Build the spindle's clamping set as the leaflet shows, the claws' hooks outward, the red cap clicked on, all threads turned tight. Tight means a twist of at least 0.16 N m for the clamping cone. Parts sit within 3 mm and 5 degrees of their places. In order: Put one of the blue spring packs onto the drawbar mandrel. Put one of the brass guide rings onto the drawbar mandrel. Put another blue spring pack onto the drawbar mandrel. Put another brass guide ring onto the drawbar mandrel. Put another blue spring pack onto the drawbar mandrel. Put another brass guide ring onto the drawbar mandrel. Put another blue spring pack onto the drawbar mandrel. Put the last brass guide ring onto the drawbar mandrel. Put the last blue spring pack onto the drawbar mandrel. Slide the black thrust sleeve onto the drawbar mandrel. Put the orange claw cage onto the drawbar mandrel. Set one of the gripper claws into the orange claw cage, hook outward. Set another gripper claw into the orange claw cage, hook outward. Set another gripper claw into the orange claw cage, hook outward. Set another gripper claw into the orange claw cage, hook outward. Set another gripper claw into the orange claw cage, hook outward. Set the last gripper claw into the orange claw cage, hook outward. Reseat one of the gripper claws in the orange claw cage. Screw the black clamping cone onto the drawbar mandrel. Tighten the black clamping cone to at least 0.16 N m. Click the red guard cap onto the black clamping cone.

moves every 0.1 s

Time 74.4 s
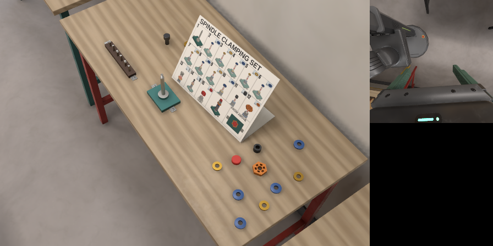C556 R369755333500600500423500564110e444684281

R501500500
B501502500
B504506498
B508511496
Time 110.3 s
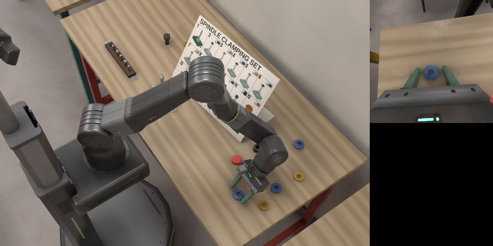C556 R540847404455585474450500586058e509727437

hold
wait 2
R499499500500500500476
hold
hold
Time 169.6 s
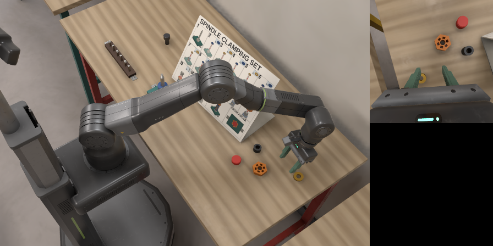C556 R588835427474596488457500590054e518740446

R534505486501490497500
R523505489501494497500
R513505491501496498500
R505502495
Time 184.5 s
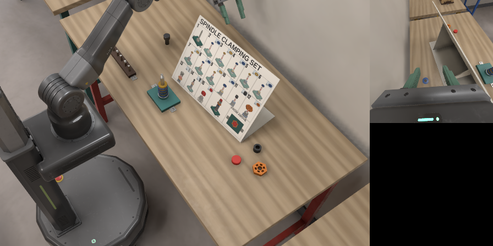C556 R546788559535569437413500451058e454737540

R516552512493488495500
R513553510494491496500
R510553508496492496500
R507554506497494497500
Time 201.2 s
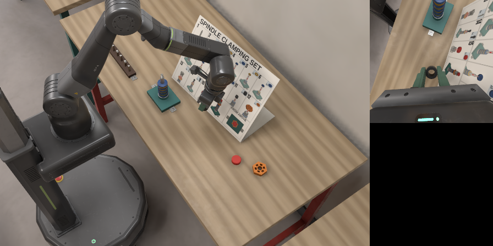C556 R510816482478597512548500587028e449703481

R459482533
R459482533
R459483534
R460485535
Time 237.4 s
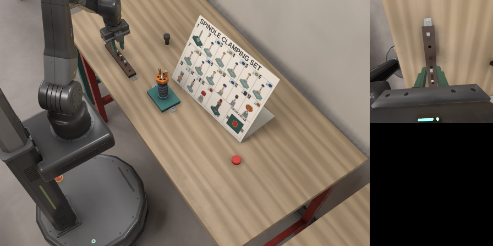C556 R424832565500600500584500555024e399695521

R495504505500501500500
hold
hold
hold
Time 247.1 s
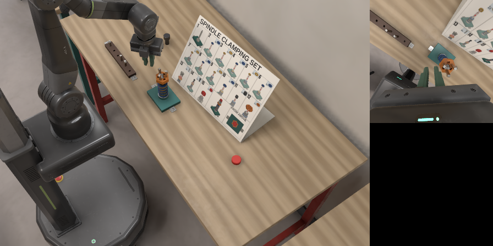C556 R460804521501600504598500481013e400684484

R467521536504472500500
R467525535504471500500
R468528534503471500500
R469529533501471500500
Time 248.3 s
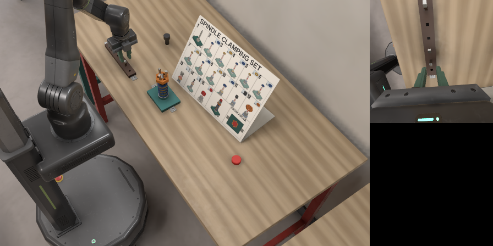C556 R433832552500600500584500554024e403693517

hold
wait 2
R500507498
R500515498500499500500
R500515498
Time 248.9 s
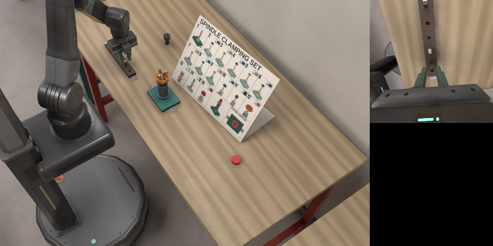C556 R433836551500600500584500555024e404695520

R500511499
R500505499
hold
hold
R500499499500500500476
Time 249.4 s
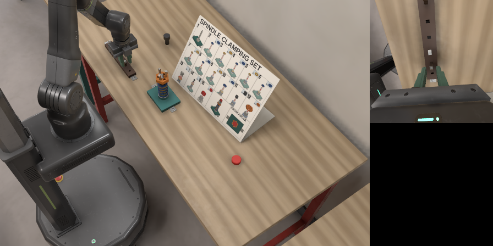C556 R433839551500600500583500555024e406697522

hold
hold
hold
hold
hold
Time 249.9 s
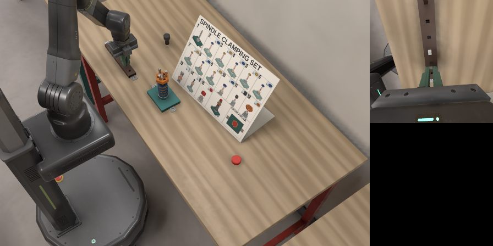C556 R433839551500600500583500555007e405697522

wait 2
R500491499
R500483499
R503482497
R507483494
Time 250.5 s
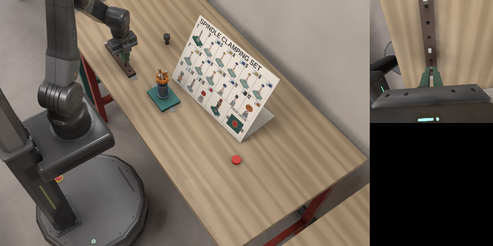C556 R434833551500600500583500555007e404694517

R515479488
R521474481500499500500
R525468475500498500500
R526465472
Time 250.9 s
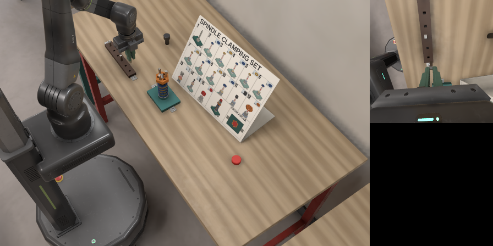C556 R442822544499600500583500556007e404689505

R525463470500499500500
R523463470
R523463469500500500500
R525465468501501500500
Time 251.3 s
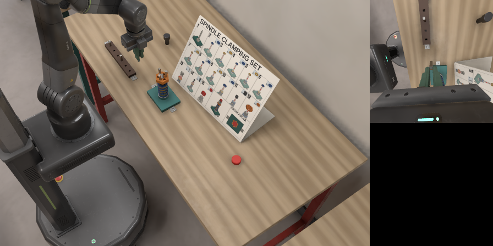C556 R452807531499600501582500557007e400685488

R528469468
R531474467
R536481467499500500500
R538489468
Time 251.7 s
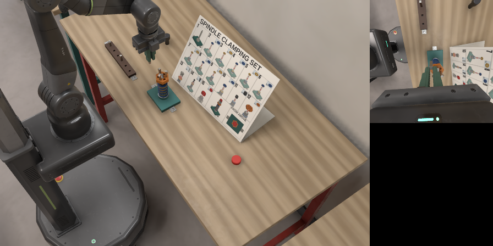C556 R465795517499600502583500556007e398684481

R534498472498499499500
R527503478
R517507485
R510510492
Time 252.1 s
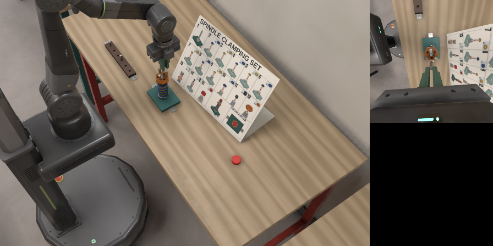C556 R477796507499600501582500557007e405685483

R502515498
R498518502
R497517503
R498515502
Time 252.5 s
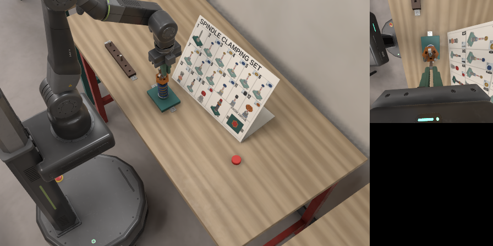C556 R478803507499600500582500557007e409686485

R499508501
hold
hold
hold
R499500500
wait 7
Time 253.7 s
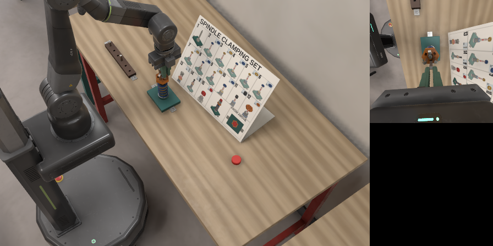C556 R477805507500600501582500557007e410686486

R499501500500501500500
R499503500
R499504500500501500500
R499504499
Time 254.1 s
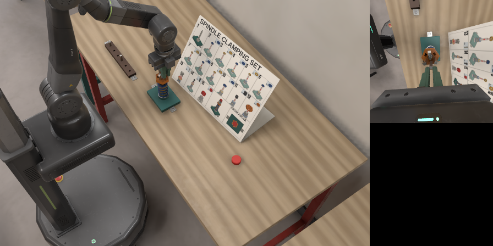C556 R477806507499600500583500556007e411686487

R499504499
R500504499
R500504499
R500503499
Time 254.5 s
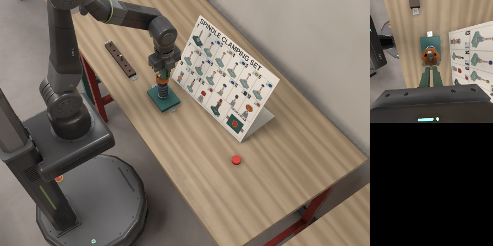C556 R477808507499600501583500556007e412687487

hold
hold
hold
R500500500499500500510
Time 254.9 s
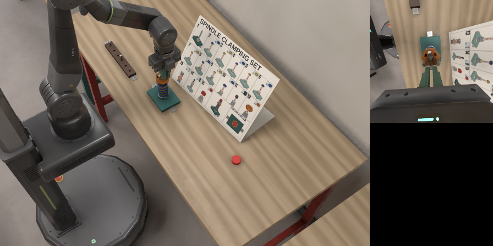C556 R477808507499600501583500556007e412687487

R500500500499500500506
hold
hold
hold
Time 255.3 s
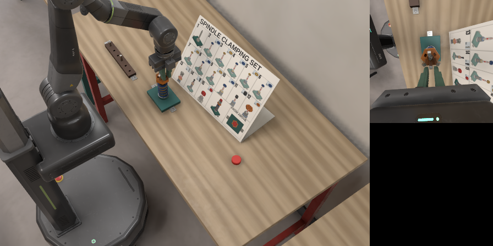C556 R477808507499600500583501556013e413687488

hold
hold
hold
hold
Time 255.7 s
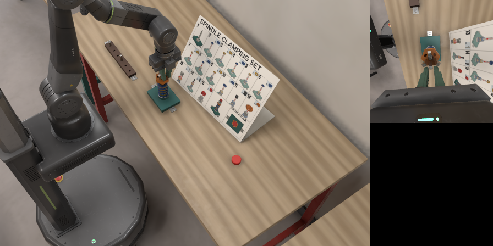C556 R477808507499600500583501556013e413687488

hold
hold
hold
hold
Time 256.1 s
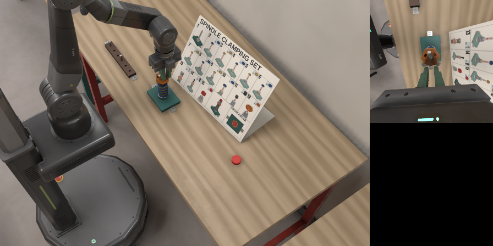C556 R477808507499600500583501556013e413687488

R499492499
R499484500
R495483503
R490488509
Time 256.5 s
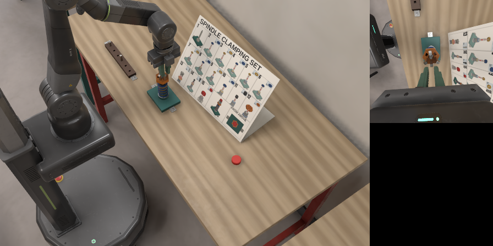C556 R476803508499600500583501556013e409686486

R481492519501500500500
R472495528
R466501534
R464506538501500501500
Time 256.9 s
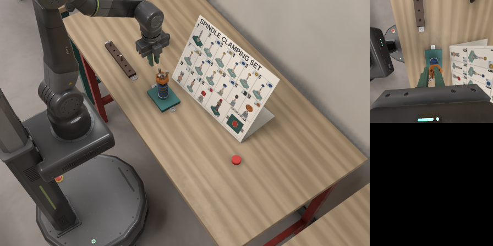C556 R464802521499600501583500556013e402685486

R464511538502501502500
R464514537503501502500
R464516537
R464517537502500501511
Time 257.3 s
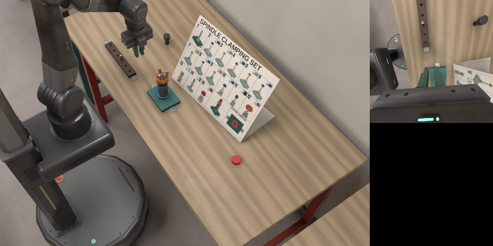C556 R449808537498600503583500555013e400685490

R465518536502500501500
R465518536
R466519536
R467521536
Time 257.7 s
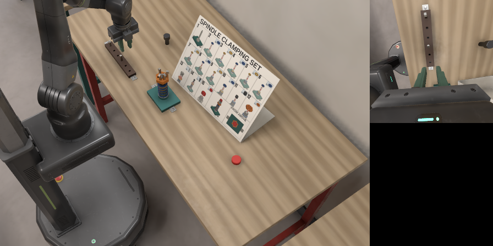C556 R434816553497600504583500555024e399687500

R469522537500500500500
R470522537499500499500
R472522537498500499500
R473522537498500499500
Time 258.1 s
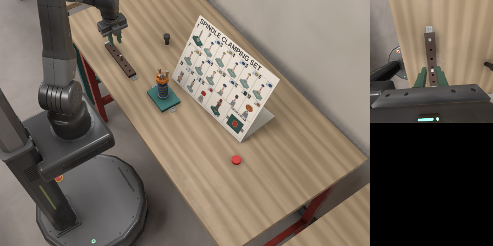C556 R421826569499600501584500555024e397693516

R478519533498500499500
R483515527499500499500
R489509519
R492505512
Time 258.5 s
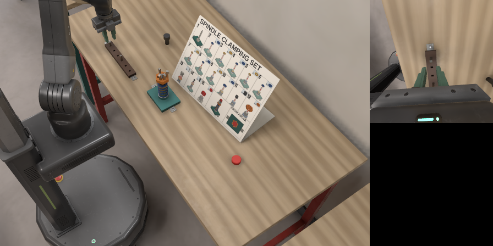C556 R415832580500600499584500555024e393699529

R496502506
hold
hold
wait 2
R500508498
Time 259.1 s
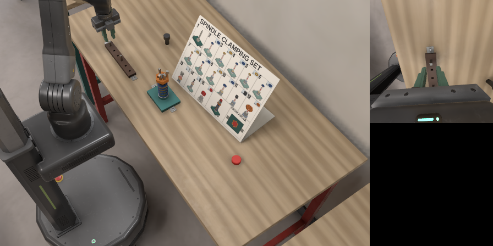C556 R414832581500600500584500555024e393699530

R501516498
R501516498
R501511498
R500505498
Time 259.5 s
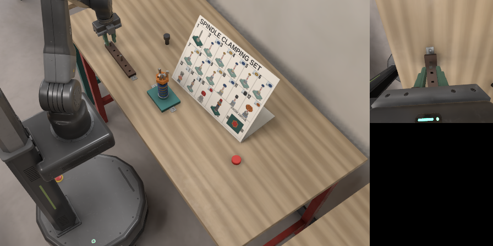C556 R414838581500600499584500555024e394702534

R500501499
hold
hold
R500499499500501500476
hold
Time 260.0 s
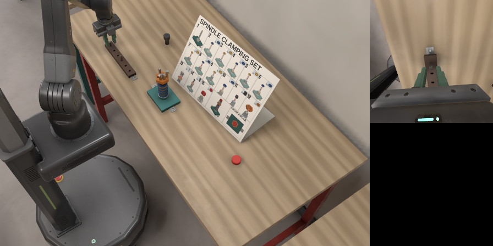C556 R414839581500600499584500554023e394703535

hold
hold
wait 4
R500491498
R500482498
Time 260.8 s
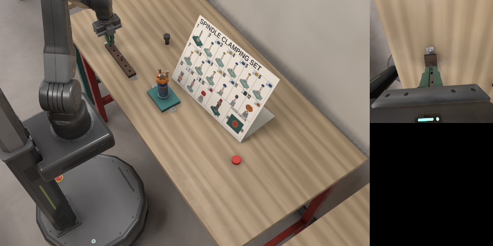C556 R414838581500600499584500554007e393702534

R503480495501499500500
R507483491500496500500
R516482483500488500500
R525479476500480500500
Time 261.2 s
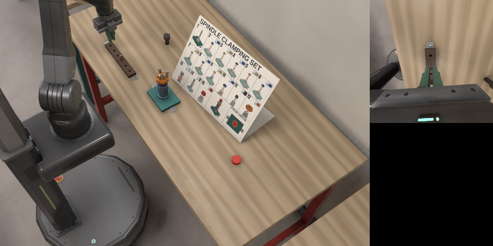C556 R418830577500600500579500561007e395697526

R531478471500473500500
R533479469500469500500
R532481470500467500500
R531482470500467500500
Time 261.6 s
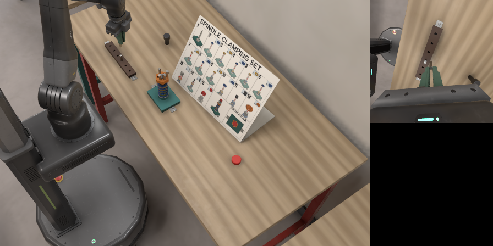C556 R431821564499600501545500589007e400692513

R531482470499467500500
R531481470499467500500
R531482470500467500500
R532482469500466501500
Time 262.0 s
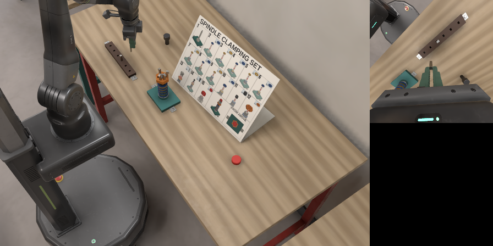C556 R445813552499600500498500600007e403688503

R532481469499466500500
R533480469499467500500
R533480468500467500500
R535481468500467500500
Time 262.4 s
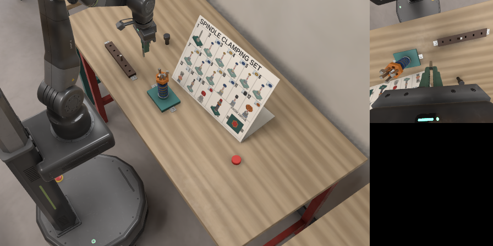C556 R459805538498600499450499587007e405687494

R535481468500467499500
R534482469500468499500
R529485473500473499500
R523490478500478499500
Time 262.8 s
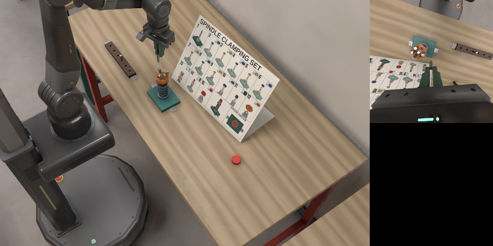C556 R473797525499600500417499556007e407686489

R514497483500485499500
R506504488500492499500
R500512492500496499500
R498518494
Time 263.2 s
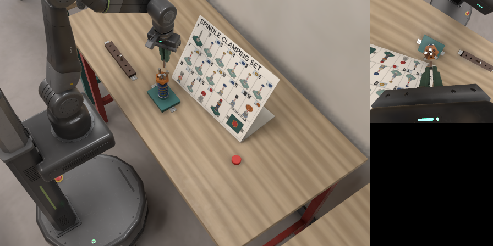C556 R477799519500600500410500543007e408686489

R498519496
R498515498
R498508499
hold
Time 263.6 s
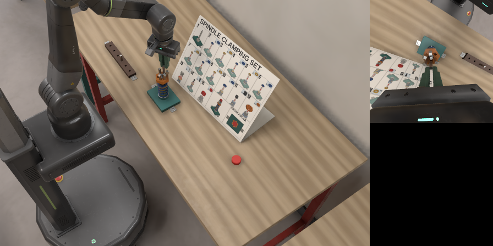C556 R476805518500600500409500543007e411687490

hold
hold
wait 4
R500501500500501500500
R500502500
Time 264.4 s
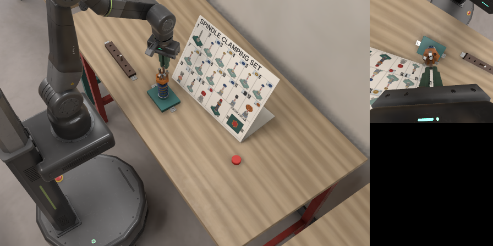C556 R476806518500600499410500543007e411687491

R500503501500501500500
R499503500
R499503500
R500504500
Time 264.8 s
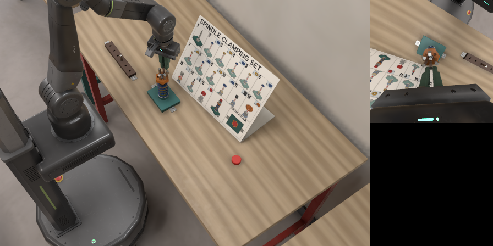C556 R476807518500600499410500544007e412687491

R500504500
R500504500
R499503500
R499502500
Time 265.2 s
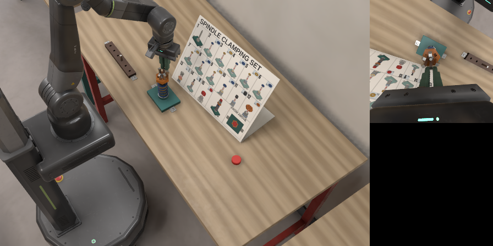C556 R476809519500600499410500544007e413688492

hold
hold
hold
R500500500
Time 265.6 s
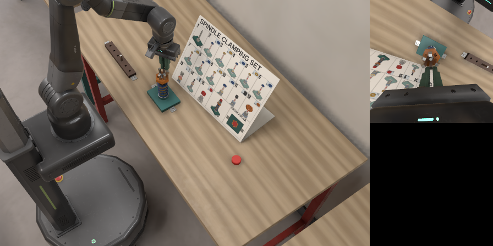C556 R476809519500600499410500544007e413688492

hold
hold
hold
hold
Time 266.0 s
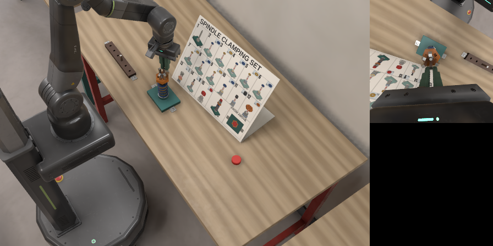C556 R476809519500600499410500544007e413688492

hold
hold
hold
hold
R500500500500500500510
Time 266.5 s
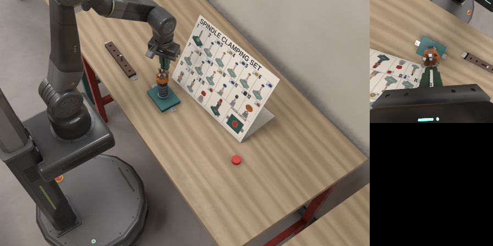C556 R476809519500600499410500544007e413688492

R500500500500500500506
hold
hold
hold
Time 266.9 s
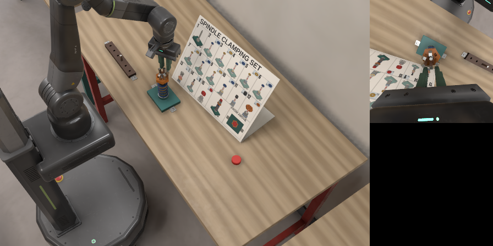C556 R477809519500600499410500544017e414688492

R499499499
hold
hold
hold
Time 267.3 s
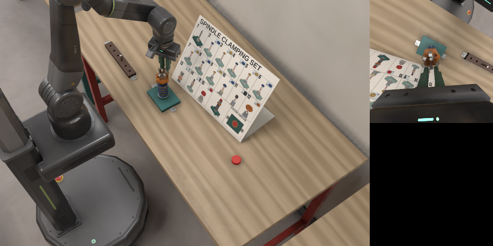C556 R477809519500600499410500544013e413688492

hold
hold
hold
hold
